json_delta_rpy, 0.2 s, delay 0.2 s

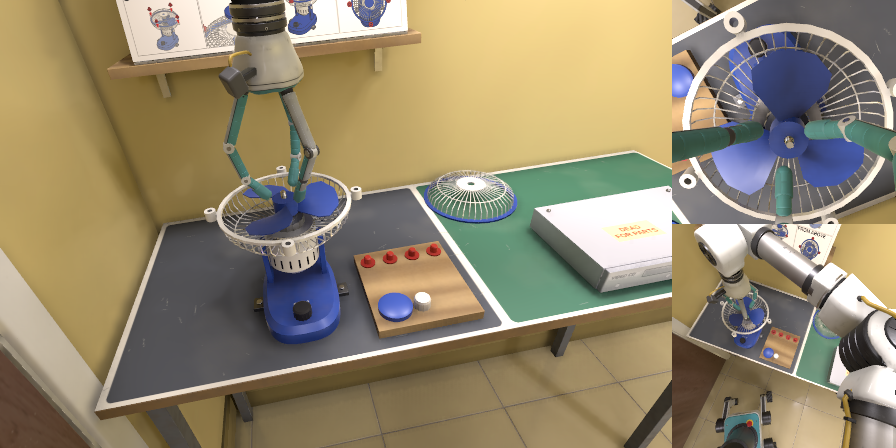R 617 -144 193, 3 1 -100, 99 15 3, 40, tips 0 -27 199, 23 13 199, -22 13 199. Base. Camera 182 62 454, 69 -45 -57, -59 -80 -8

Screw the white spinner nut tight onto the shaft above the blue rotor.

{"arm": {"position": {"x": -40.9, "y": -23.0, "z": -1.5}, "rotation": {"roll": 0.1, "pitch": 0.0, "yaw": -12.7}, "grip": 0.19, "thumb": {"thumb_x": 0.0, "thumb_y": -0.5, "thumb_z": -0.2}, "index": {"index_x": -0.1, "index_y": 1.1, "index_z": -0.1}, "middle": {"middle_x": 0.7, "middle_y": -0.7, "middle_z": 0.6}}}
